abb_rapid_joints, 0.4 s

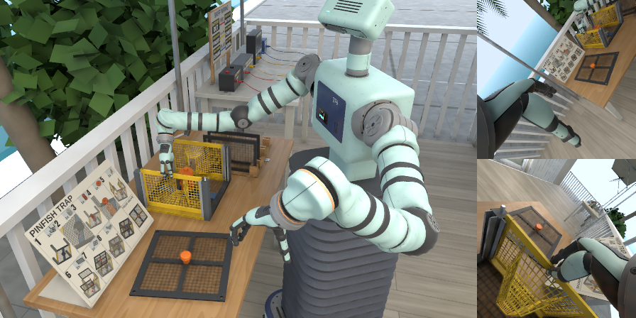R joints 48 20 13 47 83 -110 -40, 567 -262 182, -6 5 -100, 35 94 2, 0, tips 14 33 104, 20 47 107, 1 44 104. L joints 32 71 14 82 137 -128 9, 433 482 468, 0 0 -100, -71 71 0, 81, tips 13 10 103, 18 -89 104, 3 -90 105. Torso joints 355. Base. Camera 590 981 972, -19 -83 -52, -97 24 -2
T_ROB_R: MoveAbsJ [47.6,19.9,13.4,46.7,83.4,-110.4,-40.2], vmax, fine, tool0;
T_ROB_R: g_MoveTo 0.0;
T_ROB_R: Set_thumb [14.0,32.9,104.4];
T_ROB_R: Set_index [20.4,46.5,106.8];
T_ROB_R: Set_middle [1.1,43.9,104.0];
T_ROB_L: MoveAbsJ [32.5,70.7,14.4,82.1,137.1,-127.7,8.6], vmax, fine, tool0;
T_ROB_L: g_MoveTo 80.6;
T_ROB_L: Set_thumb [12.7,10.3,103.3];
T_ROB_L: Set_index [17.8,-89.0,104.3];
T_ROB_L: Set_middle [3.4,-89.5,105.3];
Set_torso [355.1];
Set_base [0.0,0.0,0.0];

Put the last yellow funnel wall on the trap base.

T_ROB_R: MoveAbsJ [47.6,19.7,13.1,44.7,81.9,-107.7,-43.0], vmax, fine, tool0;
T_ROB_R: Set_thumb [15.7,59.8,91.1];
T_ROB_R: Set_index [17.2,33.0,101.8];
T_ROB_R: Set_middle [3.7,33.8,98.0];
T_ROB_L: MoveAbsJ [32.5,70.7,14.3,82.1,137.1,-127.7,8.6], vmax, fine, tool0;
Set_base [0.1,0.0,0.0];
